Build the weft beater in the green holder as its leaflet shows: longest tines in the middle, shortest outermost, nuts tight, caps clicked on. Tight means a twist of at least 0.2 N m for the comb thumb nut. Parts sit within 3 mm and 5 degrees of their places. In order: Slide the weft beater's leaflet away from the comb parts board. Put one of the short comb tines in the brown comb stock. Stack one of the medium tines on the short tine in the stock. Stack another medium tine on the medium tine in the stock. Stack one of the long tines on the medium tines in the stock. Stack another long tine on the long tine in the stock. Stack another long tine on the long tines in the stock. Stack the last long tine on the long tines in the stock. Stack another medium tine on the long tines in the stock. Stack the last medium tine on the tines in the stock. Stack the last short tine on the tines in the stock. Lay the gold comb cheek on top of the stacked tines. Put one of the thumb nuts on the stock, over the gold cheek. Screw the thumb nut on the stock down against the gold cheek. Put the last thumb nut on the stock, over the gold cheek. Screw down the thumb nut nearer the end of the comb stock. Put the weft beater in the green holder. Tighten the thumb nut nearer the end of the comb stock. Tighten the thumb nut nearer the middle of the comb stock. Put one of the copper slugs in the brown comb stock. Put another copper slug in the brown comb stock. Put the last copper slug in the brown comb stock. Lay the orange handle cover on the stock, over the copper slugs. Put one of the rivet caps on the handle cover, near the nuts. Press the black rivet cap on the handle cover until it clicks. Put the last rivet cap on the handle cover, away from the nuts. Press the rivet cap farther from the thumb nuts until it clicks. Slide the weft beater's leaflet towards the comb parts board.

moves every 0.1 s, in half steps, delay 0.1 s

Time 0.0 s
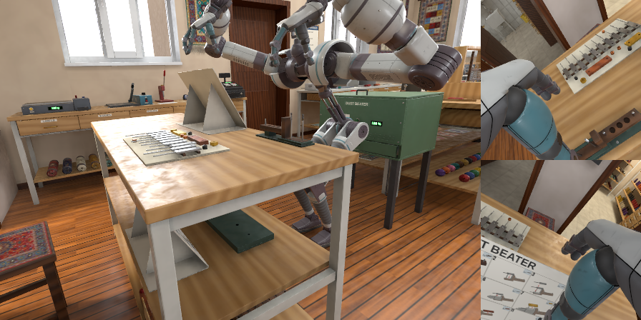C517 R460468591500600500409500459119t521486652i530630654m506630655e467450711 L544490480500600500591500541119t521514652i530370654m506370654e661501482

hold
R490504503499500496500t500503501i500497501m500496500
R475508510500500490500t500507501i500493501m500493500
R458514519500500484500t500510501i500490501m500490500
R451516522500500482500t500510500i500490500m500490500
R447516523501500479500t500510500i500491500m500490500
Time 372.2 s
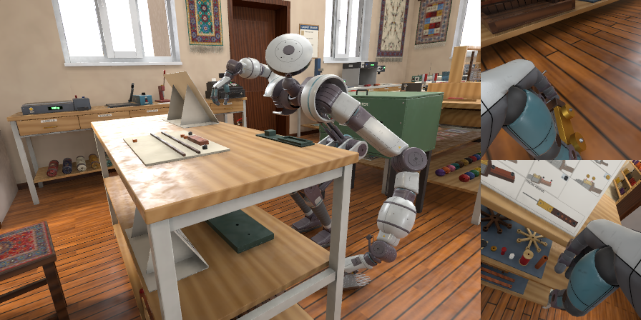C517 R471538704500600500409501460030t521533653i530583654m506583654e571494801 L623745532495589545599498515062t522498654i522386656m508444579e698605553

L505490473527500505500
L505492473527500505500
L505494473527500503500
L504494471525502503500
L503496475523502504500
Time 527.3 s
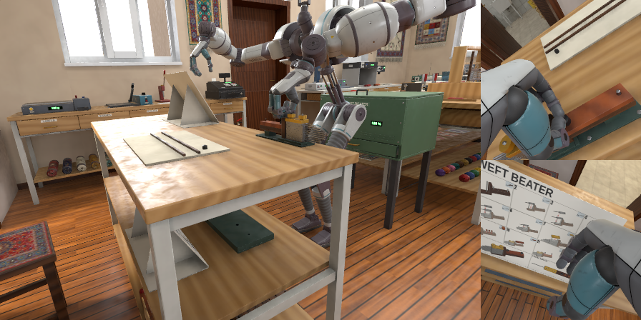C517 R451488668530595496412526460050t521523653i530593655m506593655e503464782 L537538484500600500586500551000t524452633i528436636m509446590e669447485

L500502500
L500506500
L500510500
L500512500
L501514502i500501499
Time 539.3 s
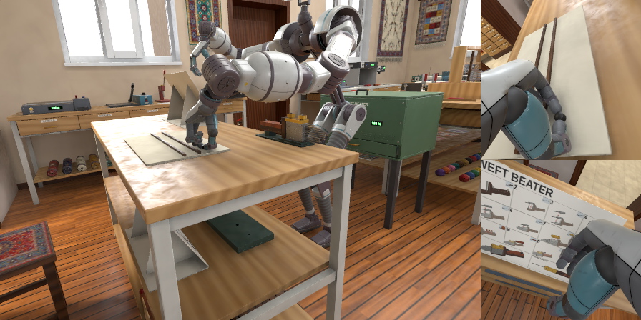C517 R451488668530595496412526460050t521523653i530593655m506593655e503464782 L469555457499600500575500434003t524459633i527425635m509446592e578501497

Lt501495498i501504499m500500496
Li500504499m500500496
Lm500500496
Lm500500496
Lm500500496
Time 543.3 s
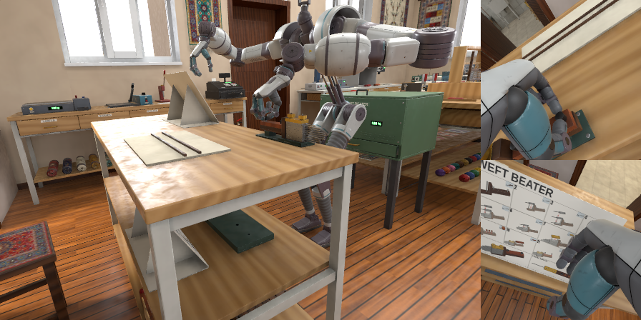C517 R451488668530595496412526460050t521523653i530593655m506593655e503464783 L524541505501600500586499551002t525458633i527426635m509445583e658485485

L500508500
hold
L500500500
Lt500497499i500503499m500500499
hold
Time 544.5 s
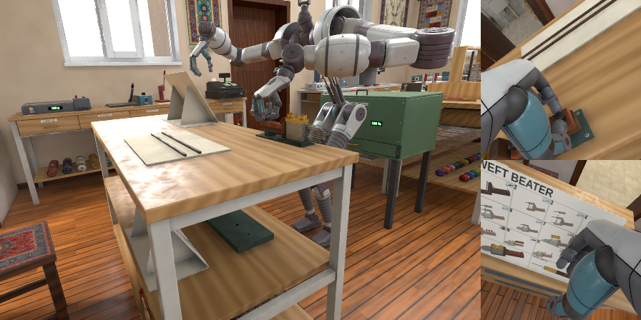C517 R451488668530595496412526460050t521523653i530593655m506593655e503464783 L524542505501600500586499551002t524459633i527427635m509445582e658485485

Lt500501500i500499500
Lt500501500i500499500
Lt500503500i499497500
hold
Lt500501500
Li500498500
L499498498
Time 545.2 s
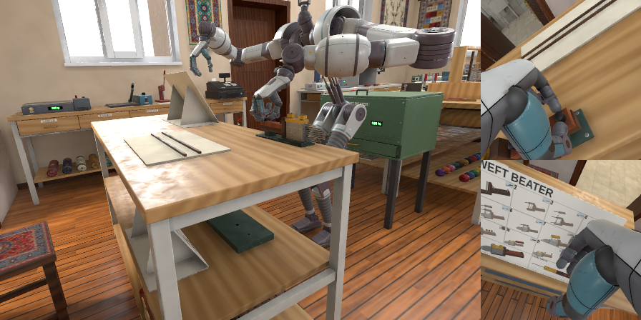C517 R451488668530595496412526460050t521523653i530593655m506593655e503464783 L524542505501600500586499551008t524462633i526423635m509445582e658485485

L500490500
L501480502498500501500m500500502
L503476503m500501506
L503480503m500500507
L501488502m500500506
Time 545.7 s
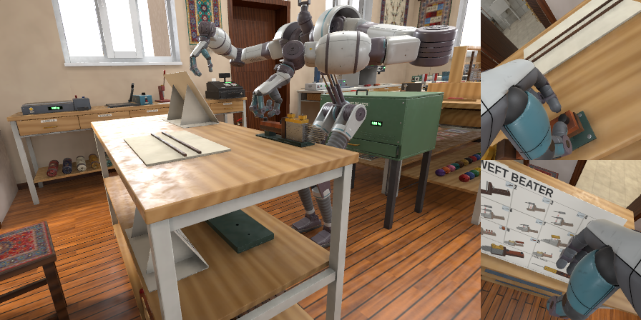C517 R451488668530595496412526460050t521523653i530593655m506593655e503464783 L524539506500600499586500551008t524462633i526421635m509446587e658484485

Lm500500504
hold
Lm499500502
Lt500498500i500501500
Lt500495500i500504500m500500501
hold
Li500504500
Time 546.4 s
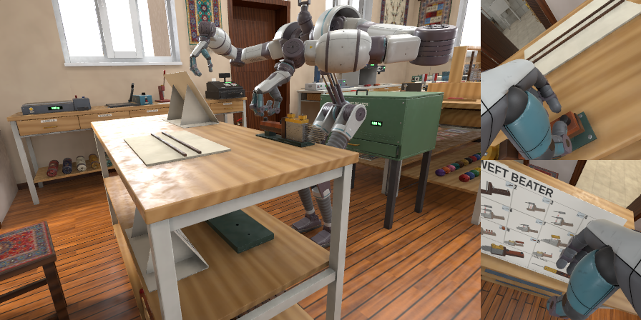C517 R451488668530595496412526460050t521523653i530593655m506593655e503464783 L525538506500600500586500551005t524460633i526423635m508446593e658483485

Lt500498500i500504500
Lt500498500i500504500
Lt500497500i500504500
Lt500497500i500504500
Lt500496500i500504500
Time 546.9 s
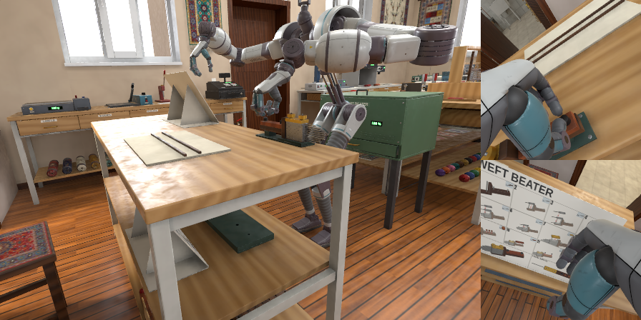C517 R451488668530595496412526460050t521523653i530593655m506593655e503464783 L525538506500600500586500551000t524455633i527429635m509446593e658483485

Lt500496500i500504500
Lt500496500i500504500
Lt500501500i500501500
Lt501495497i501505497m500500498
Lt500498499i500502499m500501496
Lt502491496i502508496
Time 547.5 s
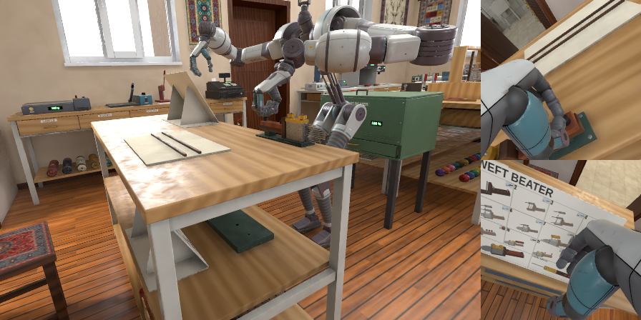C517 R451488668530595496412526460050t521523653i530593655m506593655e503464783 L525538506500600500586500551000t524452633i528434635m509446593e658483485

Lt501495498i501504498m500500496
Lt500499500i500501500m500500496
L500506500m500500496
L500510500t500500499i500500499m500500497
L500512500t500499499i500501499m500499498
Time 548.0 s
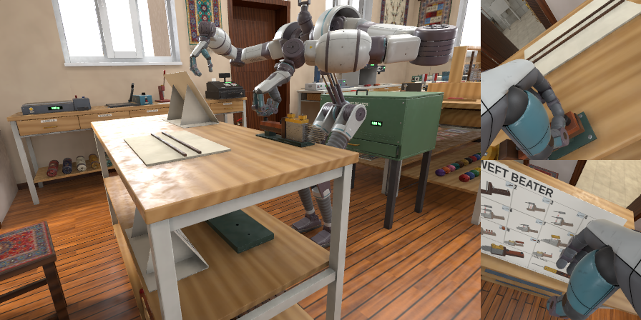C517 R451488668530595496412526460050t521523653i530593655m506593655e503464783 L524538506500600500586500551000t524451633i528434635m509446586e658483485

L500512500m500499500
L500514500
L500518500t502491496i502508497m500500501
L502522499t503484491i503514492m500500499
L501526502t503481490i503517490m500500497
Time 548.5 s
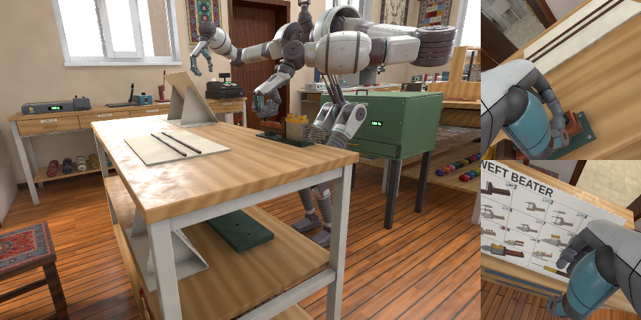C517 R452488668530595496412526460050t521523653i530593655m506593655e503464783 L524539506500600499586501551000t524450632i529435634m509445585e658484485

L503528503m500500496
L503530500
L503532500m500499497
L497502497500500500500
hold
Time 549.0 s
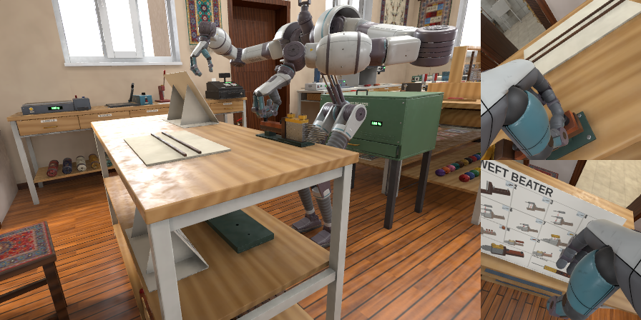C517 R452488669530595495412526460050t521523653i530593655m506593655e503464783 L524540505499600499586502551000t524450631i528436633m509445580e659484485

hold
hold
hold
hold
L501504502t504483490i503515491
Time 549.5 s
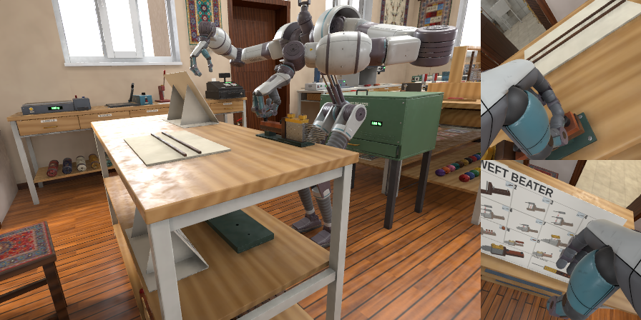C517 R451488668530595496412526460050t521523653i530593655m506593655e503464783 L524539505498600499586502551000t524449632i528436634m509444579e659484485

L501500502t502493495i501506496m500501504
Lt501507499i499492500m500502509
Lt501513501i498485501m500500508
Li498487502m500500505
Lm500500506
hold
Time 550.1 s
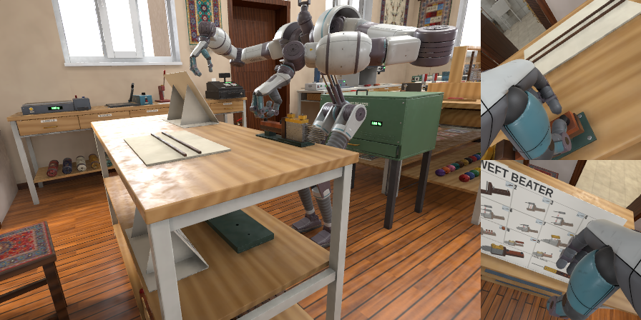C517 R451488668530595496412526460050t521523653i530593655m506593655e503464783 L524539505499600499586501551005t524460633i526423635m509445588e659484485

hold
L501506502500500497500
L504510505502500496500
L504508505
hold
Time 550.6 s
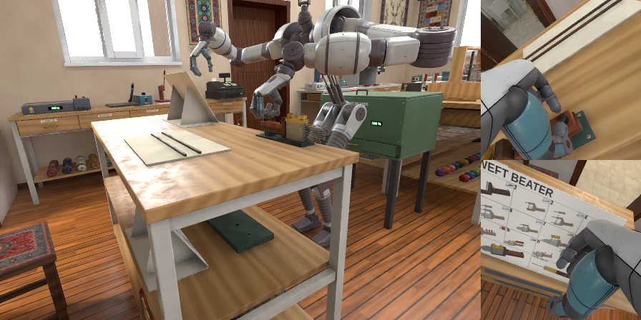C517 R451488668530595496412526460050t521523653i530593655m506593655e503464783 L524540506500600500586500551008t524462633i526421635m509446593e658485485

hold
hold
Lt500495500i501503500
Lt500494500i501505500
hold
Lt500497500i499500500
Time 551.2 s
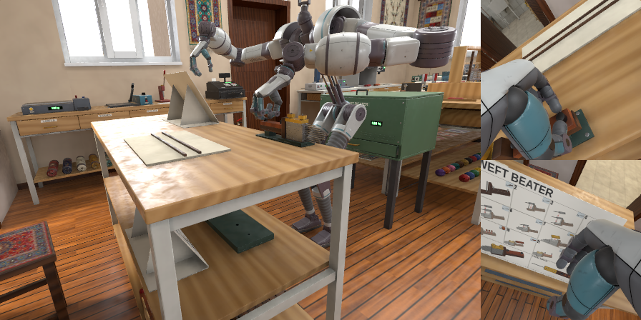C517 R451488668530595496412526460050t521523653i530593655m506593655e503464783 L525541506500600500586500551003t524459633i527424635m509446593e658485485

Lt500498500
Lt500498500i500499500
Lt500501500
Lt500500499i500502499
Lt500498498i500504498m500500497
Lt500498499m500501496
Lm500500496
Lm500500496
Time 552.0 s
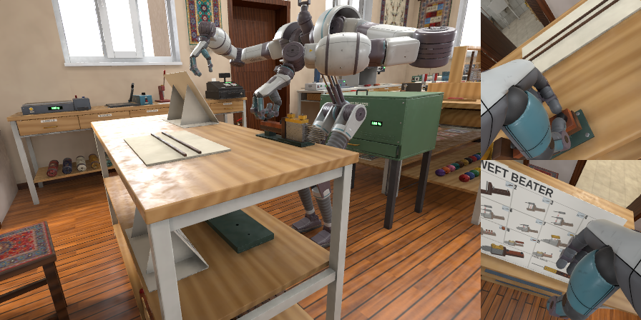C517 R451488668530595496412526460050t521523653i530593655m506593655e503464783 L525541506500600500586500551000t524455632i527425635m509446591e658485485

Lm500500496
Lm500500496
Lm500499497
hold
Lt500498499
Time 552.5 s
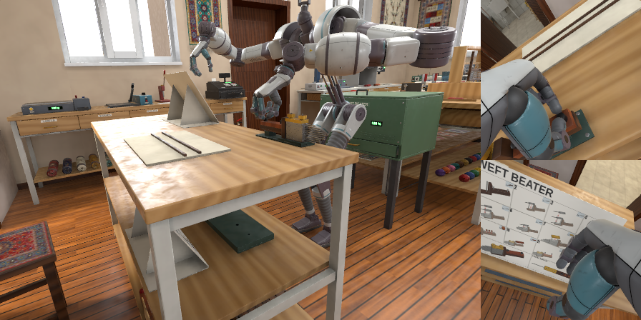C517 R451488668530595496412526460050t521523653i530593655m506593655e503464783 L525541506500600500586500551000t524455632i527425634m509445584e658485485

hold
L500496500
L500494500m500500501
hold
Lt501497499i501503499m500500499
Li501504499m500500498
Lt501496498m500500497
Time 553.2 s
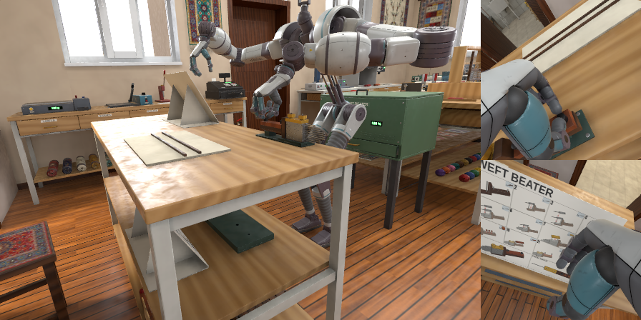C517 R451488668530595496412526460050t521523653i530593655m506593655e503464783 L525540506501600500586499551000t524455633i527426634m509445584e658485485

Lt500498499i500502499m500500499
Lt500500499i500500499m500500502
Lt500501500i500499500
Li500498500
Lt500502500
Li500498500
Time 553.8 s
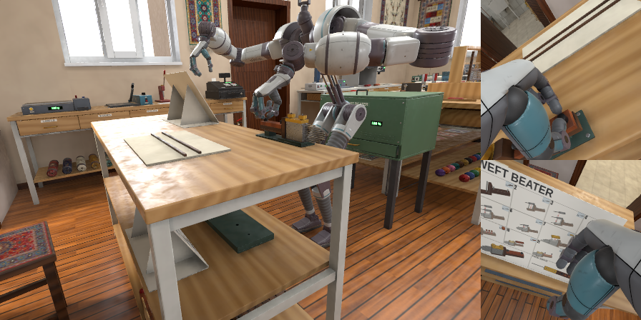C517 R451488668530595496412526460050t521523653i530593655m506593655e503464783 L524540506500600500586500551000t524456633i527425635m509445584e658484485

Lt500505500i499497500m500500501
Lt500505500m500501505
Lm500501506
Lm500500506
Lt500501500
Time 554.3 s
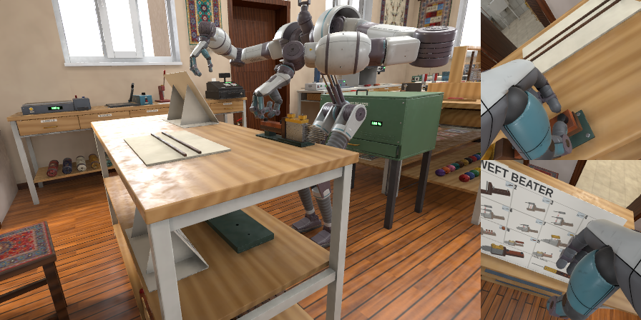C517 R451488668530595496412526460050t521523653i530593655m506593655e503464783 L525540506500600500586500551007t524461633i526422635m509446589e658484485

Lm500500503
hold
hold
R482492497500500497500t500504500i500496500m500496500 L500486500t500504500i499496500
R462480495501500494500t500506500i500494500m500495500 L500470500t500507500i499493500
R434464492501498492500i500494500m500495500 L499450498t500510502i499491501
